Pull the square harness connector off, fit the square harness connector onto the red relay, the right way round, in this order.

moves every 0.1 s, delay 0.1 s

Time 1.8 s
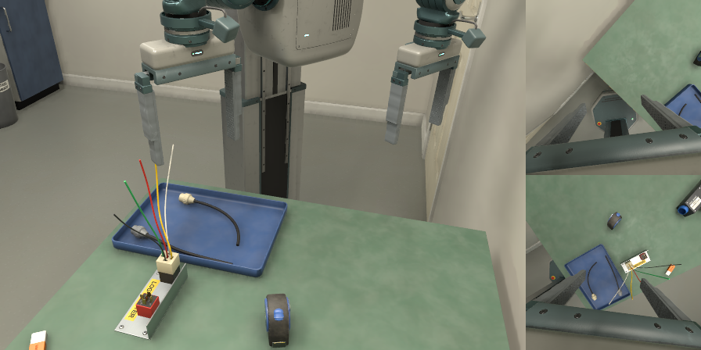C532 R475585412500600500421500438128e411472446 L576598456500600500421500438128e623473498

R500499502 L500499502
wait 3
R498496502499499498460
R495492502498498496460
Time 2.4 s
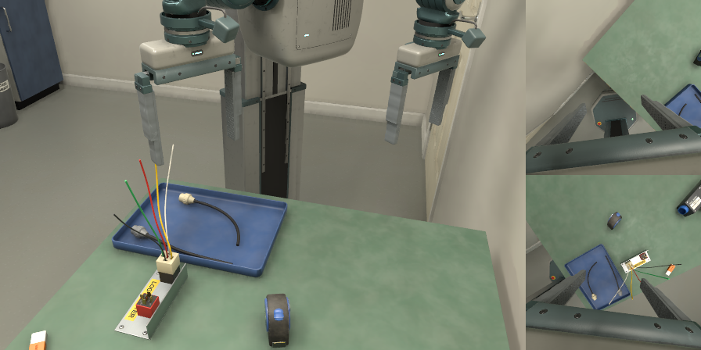C532 R475585412500600500421500438128e411472446 L576598456500600500421500438128e623473498

R488487503497495491460e478501534
R481484505496493488468
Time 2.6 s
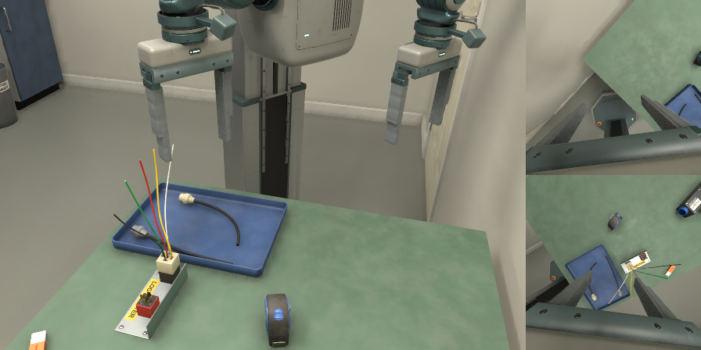C532 R474584412502600500422501438088e409473448 L576598456500600500421500438128e623473498

R475483506494491485500
R472485506493491484500
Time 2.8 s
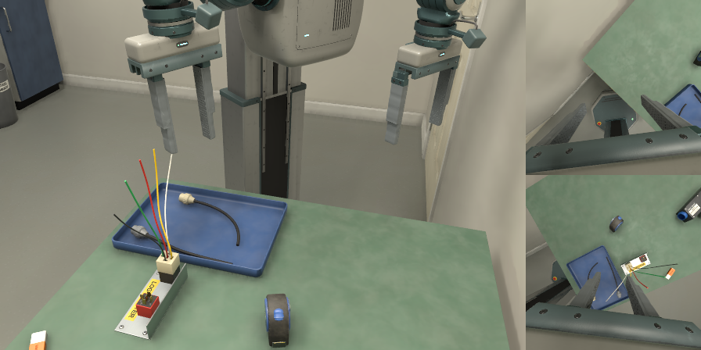C532 R471582412509600498425505435056e404473457 L576598456500600500421500438128e623473498

R469491504493490483500
R466497504492490483500
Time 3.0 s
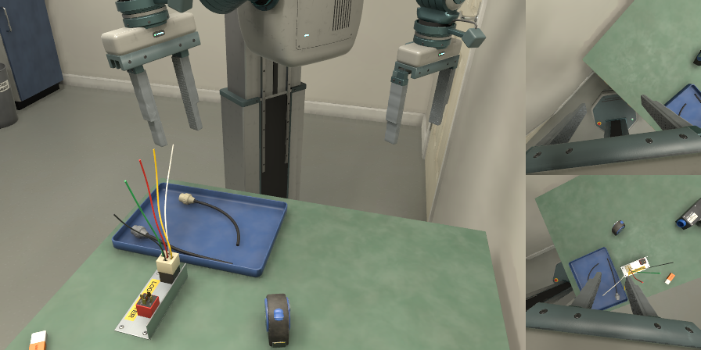C532 R467579413519598495429510430056e396476468 L576598456500600500421500438128e623473498

R465504502491490483500 L501500500
R466511502490490483500
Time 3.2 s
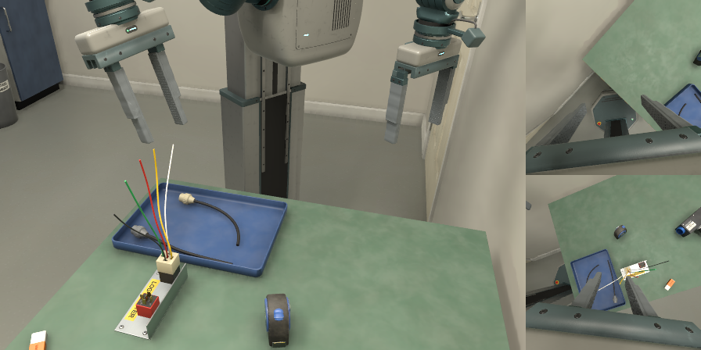C532 R461578414530595492435515425056e389483479 L576598456500600500421500438128e623473498

R469519500490490483500
R473527499489490483500
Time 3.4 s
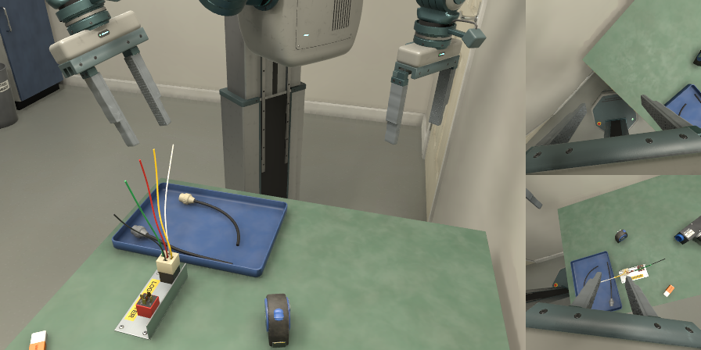C532 R453580414544589488443517420056e381496493 L576598456500600500421500438128e623473498

R478533497488491483500
R483538495488491483500
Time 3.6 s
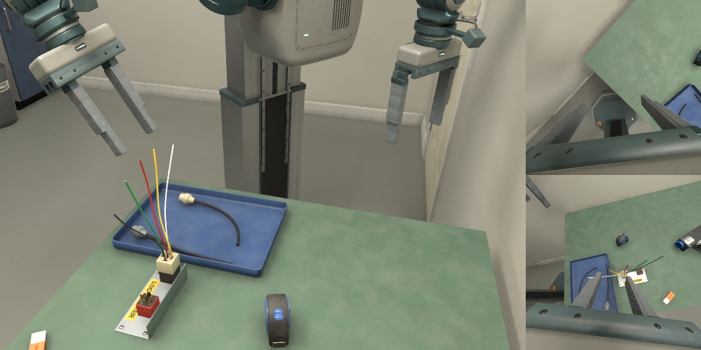C532 R450584413552585486448518417056e379502495 L576598456500600500421500438128e623473498

R489541494487492483500
R494543493487492484500
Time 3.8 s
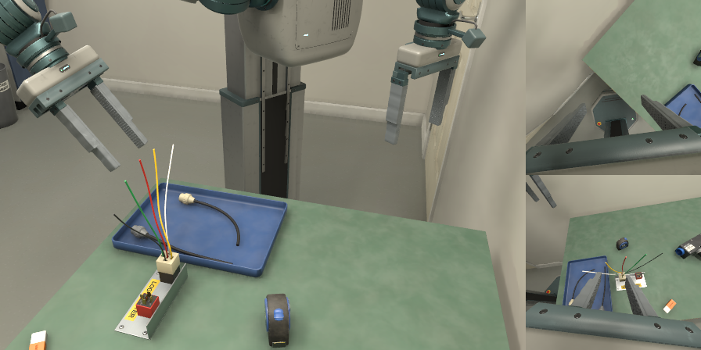C532 R446590412562577484455518413056e376514500 L576598456500600500421500438128e623473498

R499546492486493484500
R504547491486493484500
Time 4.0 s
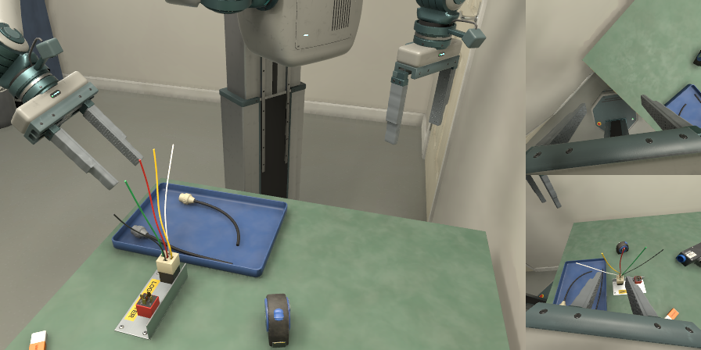C532 R445598411570569481461515409056e374527502 L576598456500600500421500438128e623473498

R509550489486494484500
R513551488485494485500
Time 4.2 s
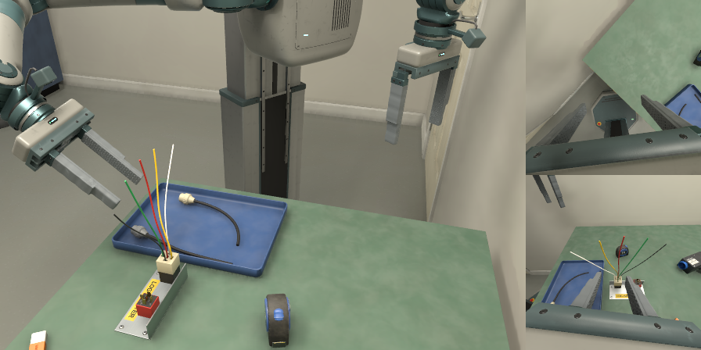C532 R445607409578559479466512407056e374541502 L576598456500600500421500438128e623473498

R517550488487496487500
R521544489489497489500
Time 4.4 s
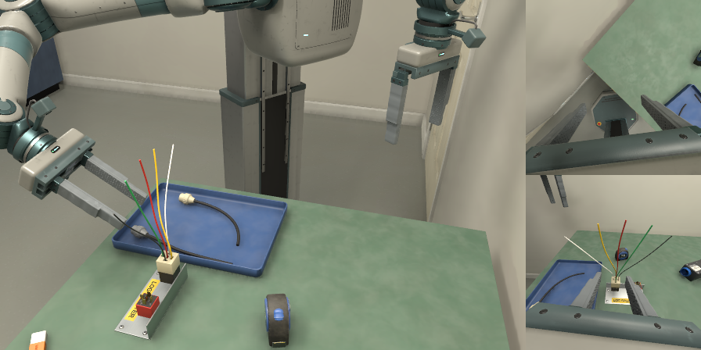C532 R447616407584549478471507405056e376555501 L576598456500600500421500438128e623473498

R521534491493498493500
R518522494
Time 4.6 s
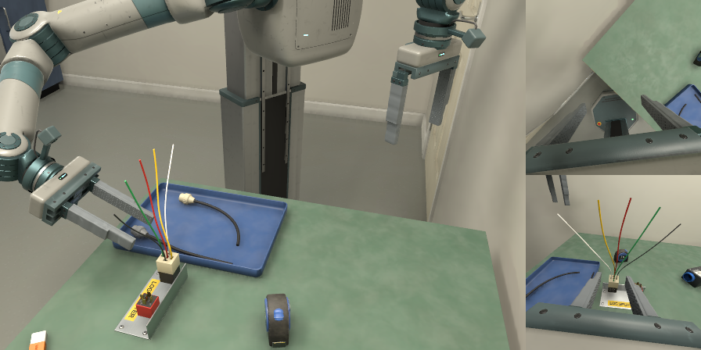C532 R451624404588540476473502404056e379568500 L576598456500600500421500438128e623473498

R511512497
hold
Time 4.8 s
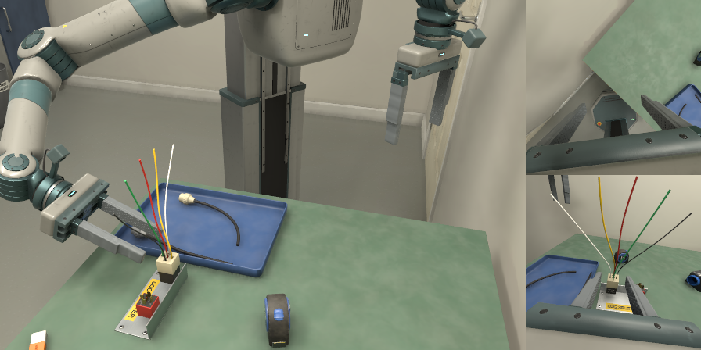C532 R454629403590537476474500403056e382574498 L576598456500600500421500438128e623473498

hold
hold
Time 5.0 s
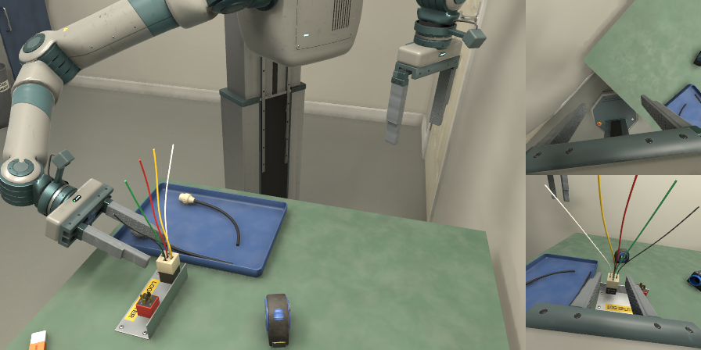C532 R455630403590537476474500403056e382575497 L576598456500600500421500438128e623473498

hold
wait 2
R501498502
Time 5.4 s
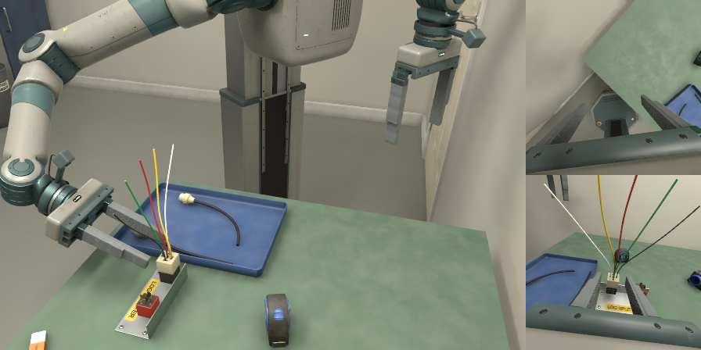C532 R455630402590537476474500403056e382575497 L576598456500600500421500438128e623473498

hold
R500498502
hold
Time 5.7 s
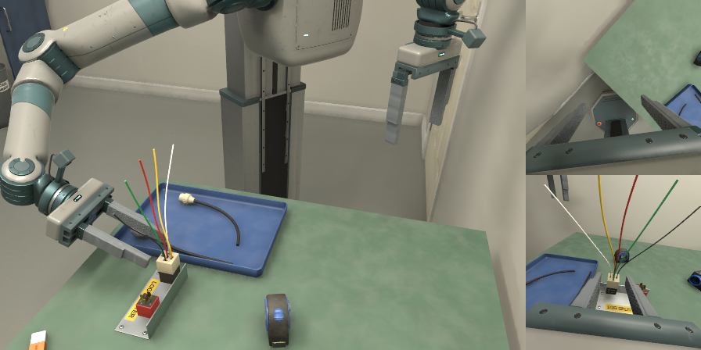C532 R456630403590537476474500403056e382575497 L576598456500600500421500438128e623473498

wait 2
R504501500500500500490
R508504498e501502493
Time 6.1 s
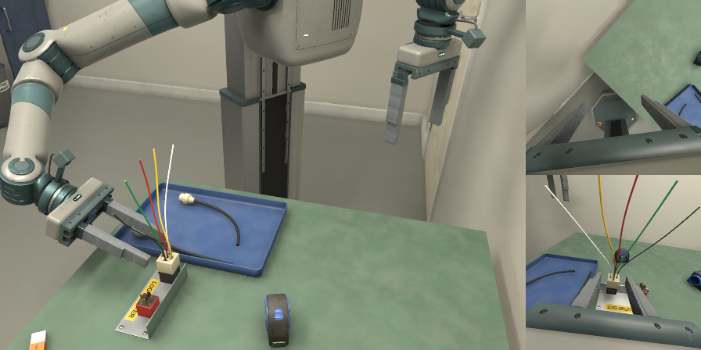C532 R455630403590537476474500403056e382575497 L576598456500600500421500438128e623473498

R514508496e502504490
R518510495
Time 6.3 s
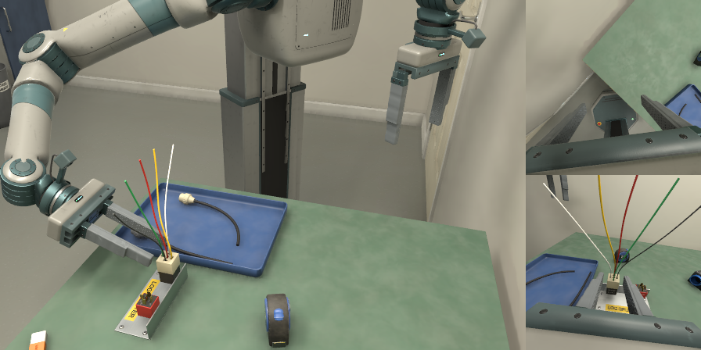C532 R457631402590537476474500403046e382575496 L576598456500600500421500438128e623473498

R521511494
R522511494
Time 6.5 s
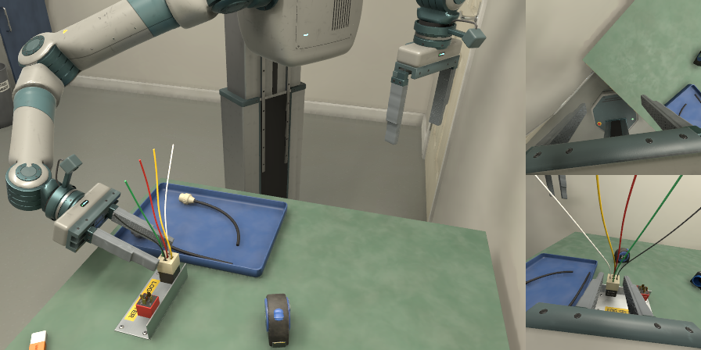C532 R459633401590537476474500403046e383576495 L576598456500600500421500438128e623473498

R519509495
R515506497
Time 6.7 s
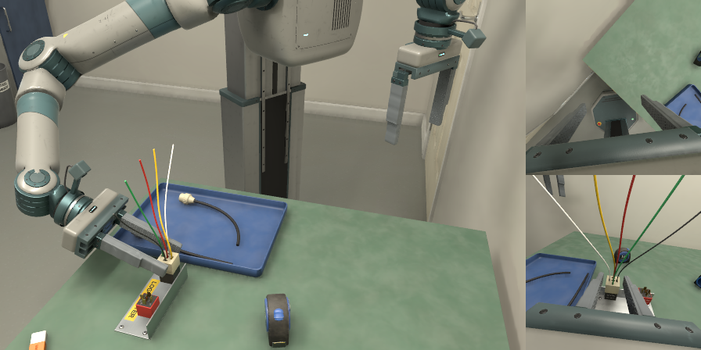C532 R463635400590537476474500403046e384578493 L576598456500600500421500438128e623473498

R509503499
hold
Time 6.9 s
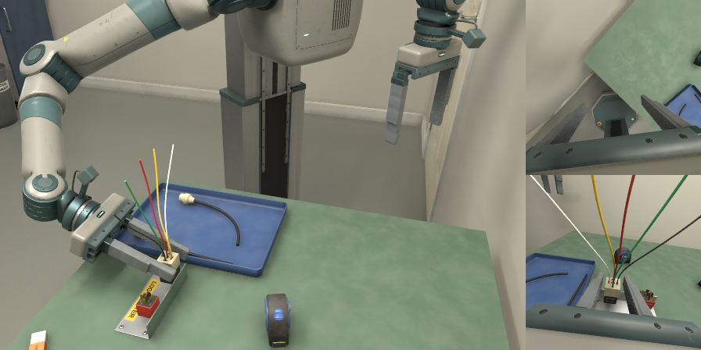C532 R467637399590537476474500403046e384579491 L576598456500600500421500438128e623473498

R501499501
hold
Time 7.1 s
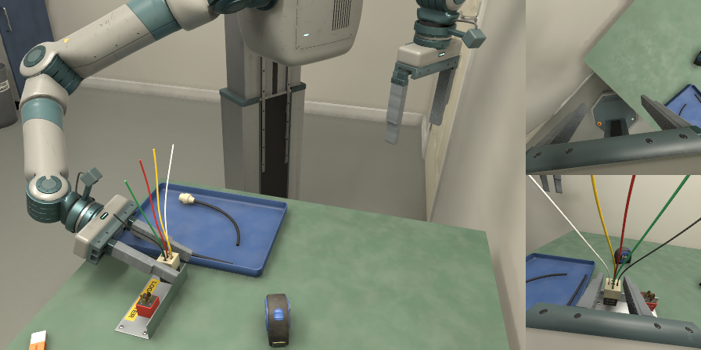C532 R467637399590537476474500403046e384579491 L576598456500600500421500438128e623473498

hold
R500499501499500500460
R500499501499500500460
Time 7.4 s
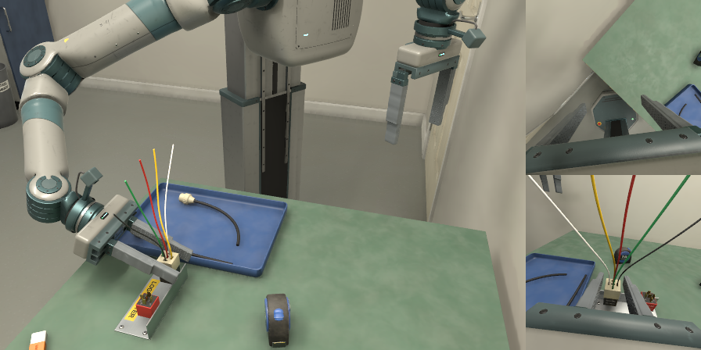C532 R467637399590537476474500403046e384579491 L576598456500600500421500438128e623473498

R500499500499501500470
hold
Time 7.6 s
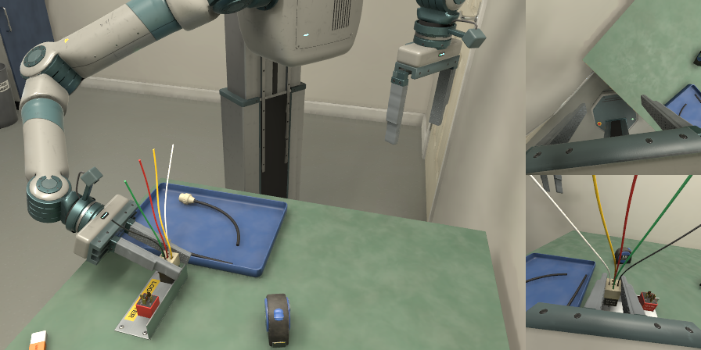C532 R467637399590537476474500403030e385579491 L576598456500600500421500438128e623473498

hold
hold
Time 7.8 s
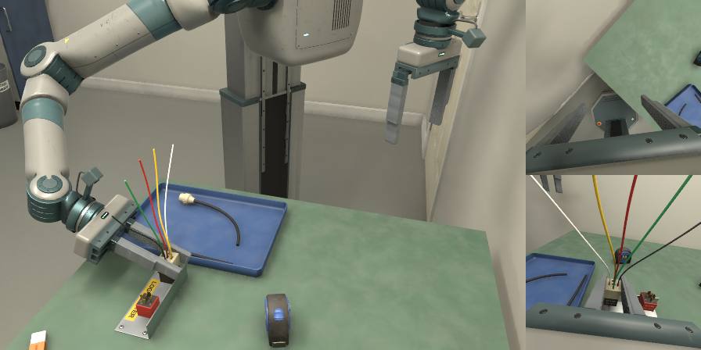C532 R467637399590537476474500403030e385580491 L576598456500600500421500438128e623473498

R500498501
R500496501
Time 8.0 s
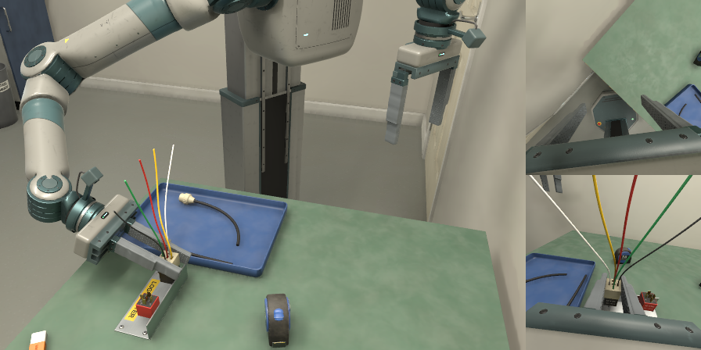C532 R467637399590537476474500403030e385579491 L576598456500600500421500438128e623473498

R500494501
R500491501500500501500
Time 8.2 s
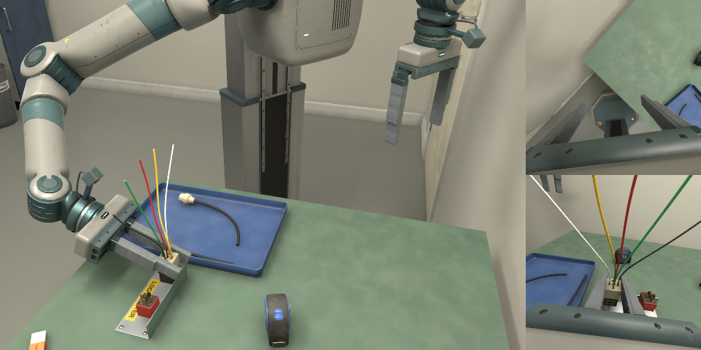C532 R467637399590537476474500403030e384579491 L576598456500600500421500438128e623473498

R500489501
R500486501
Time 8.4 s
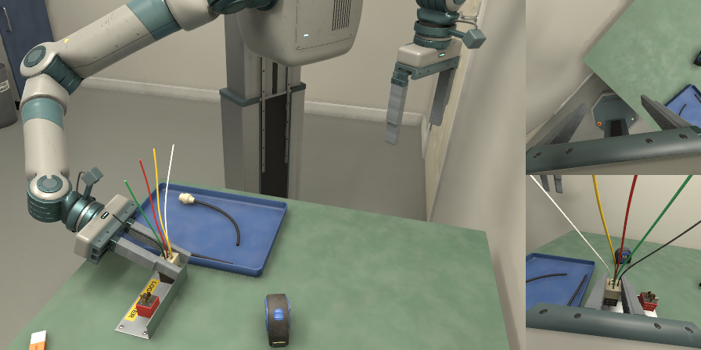C532 R467637399589538476474500403030e384579491 L576598455500600500421500438128e623473498

R500484501
R500481501
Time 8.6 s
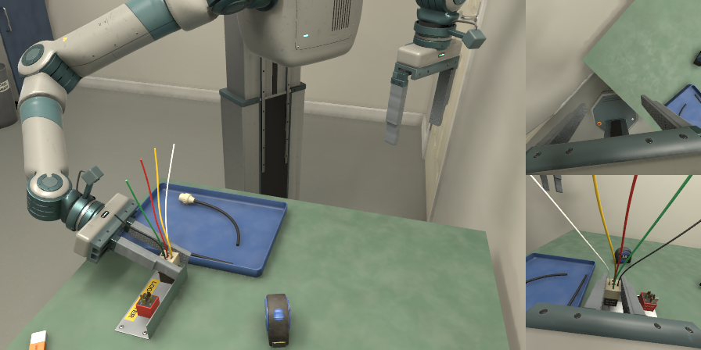C532 R467636399589538476474500403030e384578491 L576598455500600500421500438128e623473498

R500482500
R498484494
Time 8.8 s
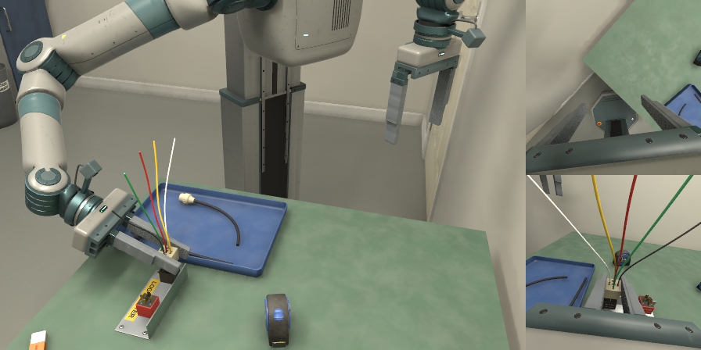C532 R467632399589538476474500403030e383576491 L576597456500600500421500438128e623473498

R495483485
R492485474
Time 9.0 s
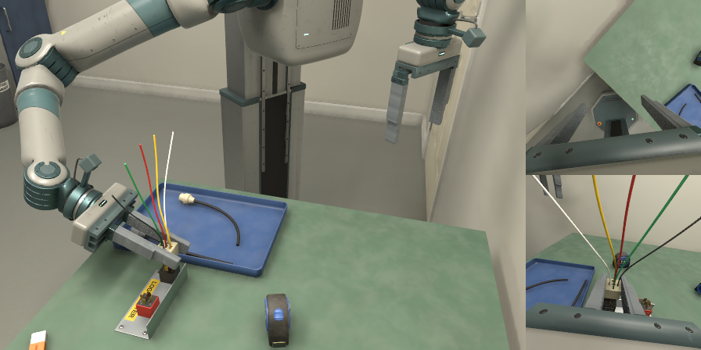C532 R467629398589538476474500403030e382574490 L576598456500600500421500438128e623473498

R490490466
R489499462e510514470
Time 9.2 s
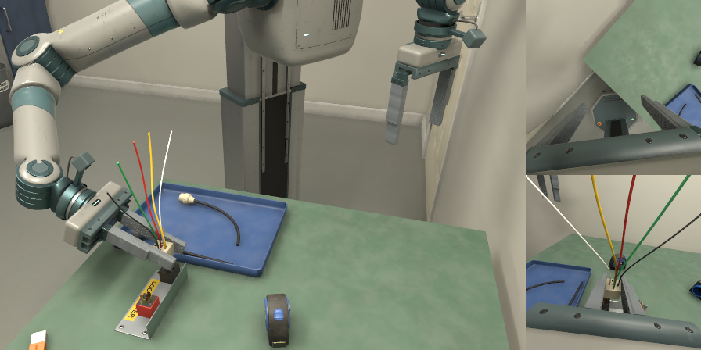C532 R466627394589538476474500403030e382574488 L576598456500600500421500438128e623473498

R489506463499501500500e514523473
R492512473e515525481
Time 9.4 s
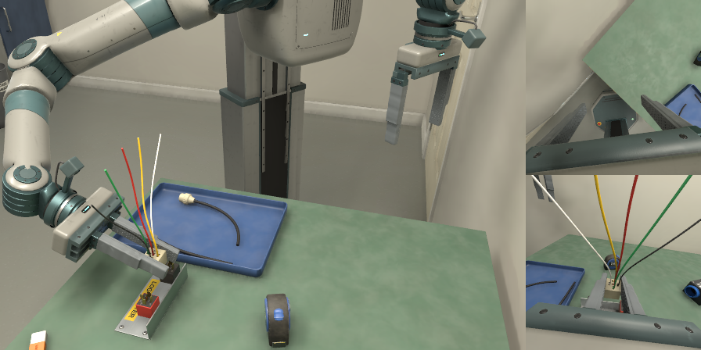C532 R464627388590538476474500403030e384575482 L576598456500600500421500438128e623473498

R495512484e512520488
R498508494e508513494
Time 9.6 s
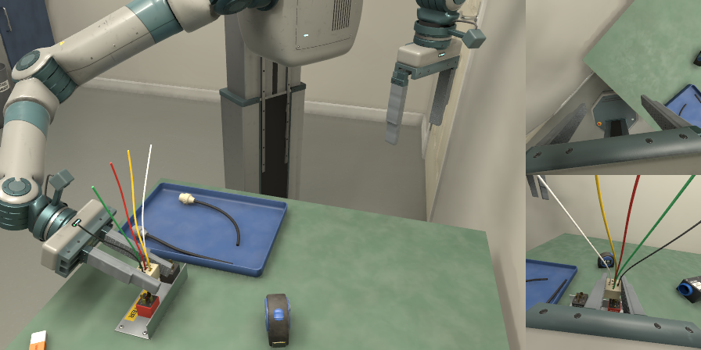C532 R462629382590537476474499403030e386580479 L576598456500600500421500438128e623473498

hold
hold
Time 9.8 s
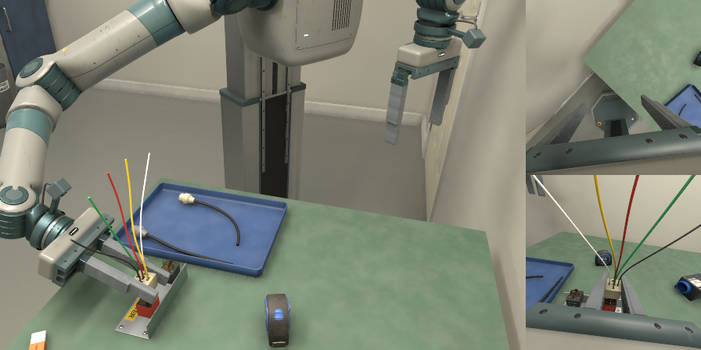C532 R462631380589537475474499404030e388583478 L576598456500600500421500438128e623473498

hold
hold
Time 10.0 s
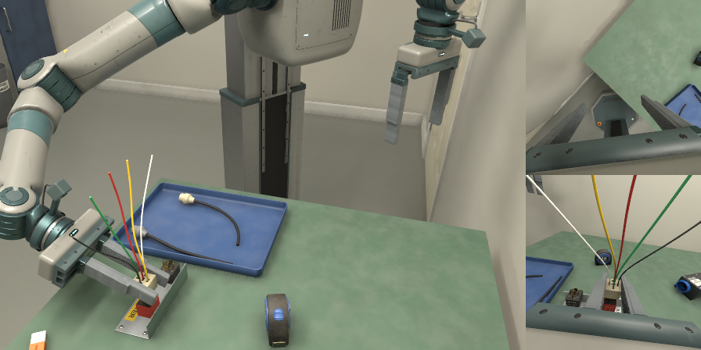C532 R462631380589538475473499404030e388583478 L576598456500600500421500438128e623473498

hold
hold
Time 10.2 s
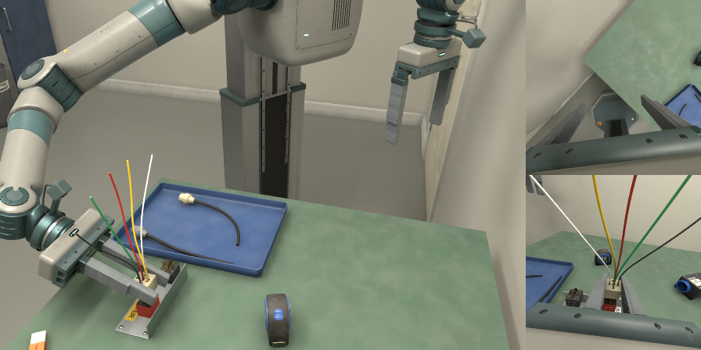C532 R462631380589538475473499404030e388583478 L576598456500600500421500438128e623473498

hold
hold
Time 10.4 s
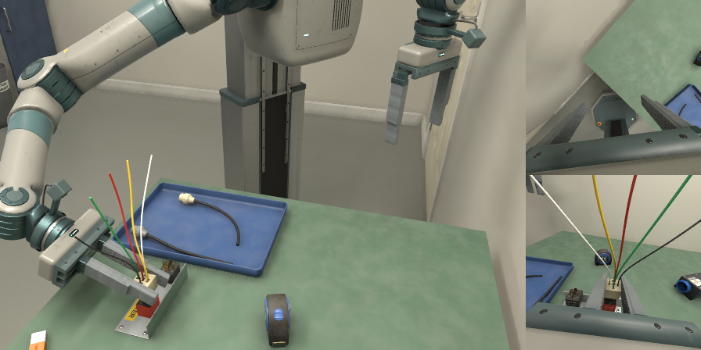C532 R462631380589538475473499404030e388583478 L576598456500600500421500438128e623473498

R500502502
R500505502501499500500e506510499
R500508502e508515499
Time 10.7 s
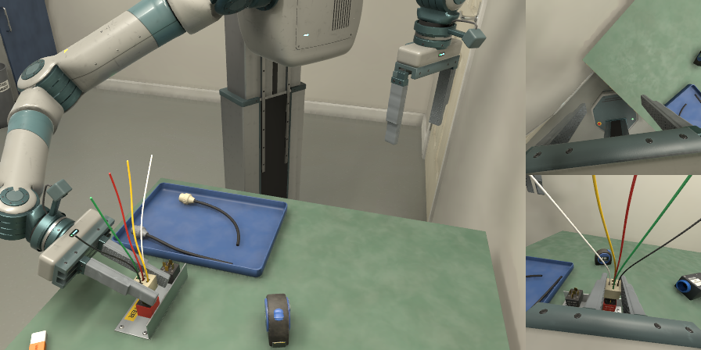C532 R462632380589538475474499404030e388583478 L576598456500600500421500438128e623473498

R500509501e509516499
R500509501500500500500
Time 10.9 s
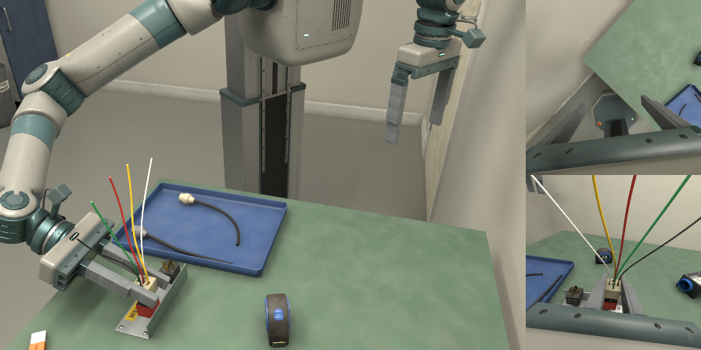C532 R462633380590538476474500403030e390586478 L576598456500600500421500438128e623473498

R501509502
R500511502
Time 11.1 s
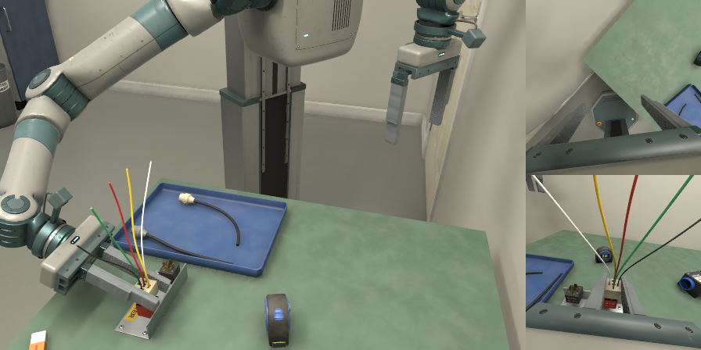C532 R462635380590537476474500403030e391589478 L576598456500600500421500438128e623473498

R500514502
R500516502
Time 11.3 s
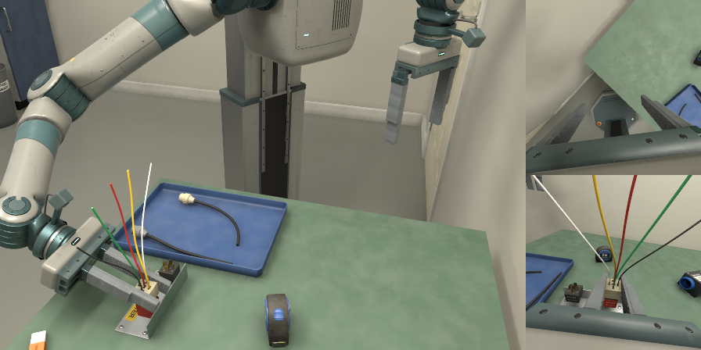C532 R462636380590537476474500403030e392589478 L576598456500600500421500438128e623473498

R500518502
R500520502
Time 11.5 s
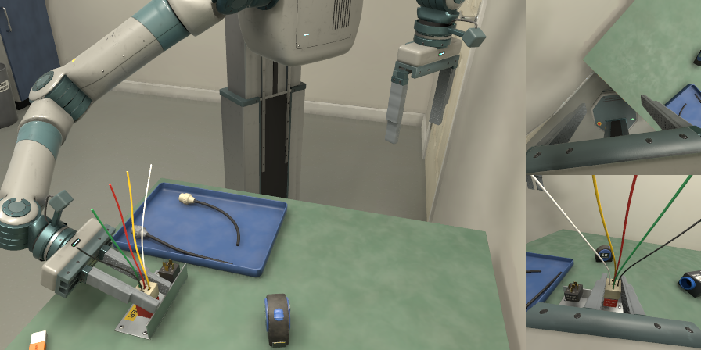C532 R462636380590537476474499403030e392590478 L576598456500600500421500438128e623473498

R500519502
R500519502
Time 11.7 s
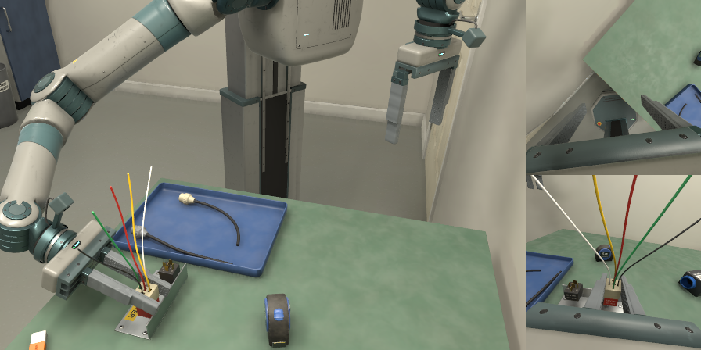C532 R462637380590537476474500403030e393590477 L576598456500600500421500438128e623473497

hold
hold
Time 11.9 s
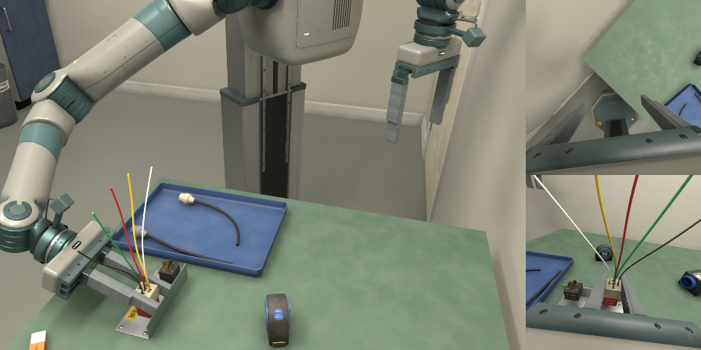C532 R462638380590537476474499403030e393591477 L576598456500600500421500438128e623473497

L499499499
hold
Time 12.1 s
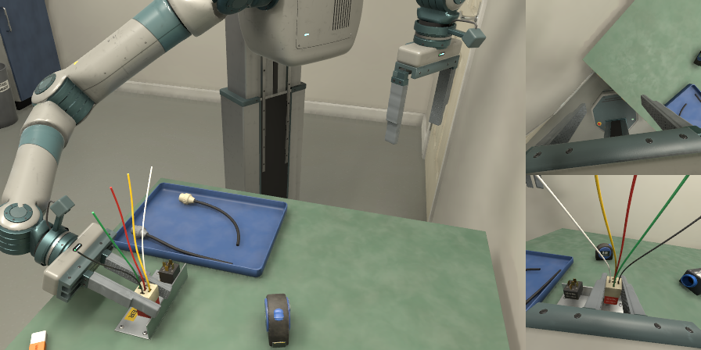C532 R462638380590537476474500403030e393591477 L576598456500600500421500438128e623474498

hold
R500508502
R500503502
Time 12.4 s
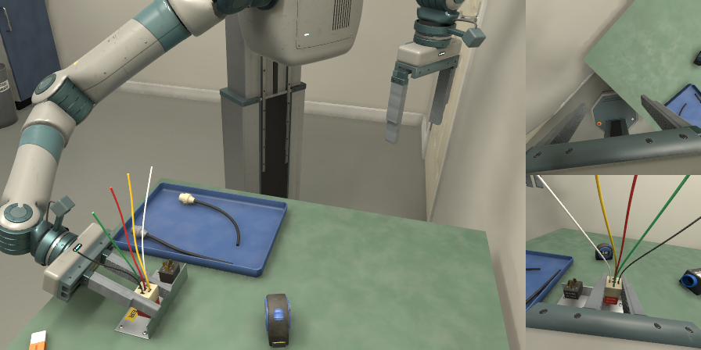C532 R462638380590537476474500403030e393591477 L576598456500600500421500438128e623473498

R500500502
R500497502
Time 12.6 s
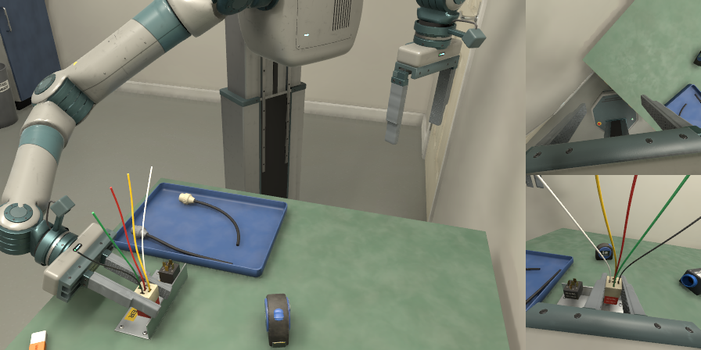C532 R462638380590537476474500403030e393591478 L576598456500600500421500438128e623474498

R500496502
hold
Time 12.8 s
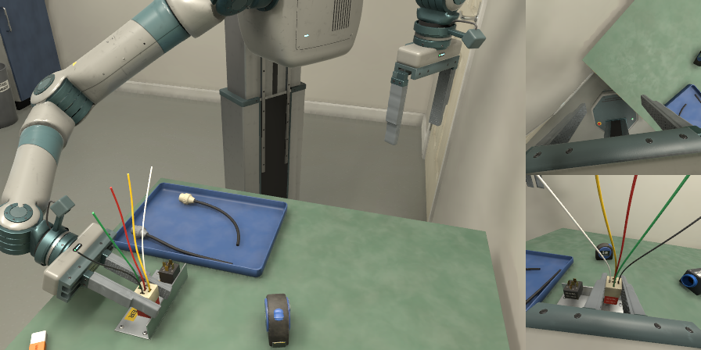C532 R462638380590537476474500403030e393591478 L576598455500600500421500438128e623473498

hold
R500497502500500500526
